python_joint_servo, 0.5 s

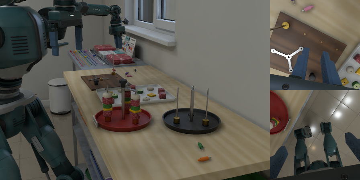R joints 116 29 -84 110 -62 98 -95, 346 -69 333, 0 0 -100, 0 -100 0, 110. L joints 68 129 -79 83 -75 80 15, 97 723 209, 9 7 -99, 87 -49 4, 24. Torso joints 386. Base. Camera 967 -852 499, -42 86 -30, 90 44 0
right.servo_j([2.032, 0.506, -1.475, 1.925, -1.075, 1.717, -1.664])
right.gripper.move(0.110)
left.servo_j([1.191, 2.258, -1.373, 1.447, -1.309, 1.391, 0.267])
left.gripper.move(0.024)
torso.move(0.386)
base.move(0.000, 0.000, 0.000)

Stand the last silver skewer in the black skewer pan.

left.servo_j([1.157, 2.116, -1.481, 0.967, -1.251, 1.478, 0.252])
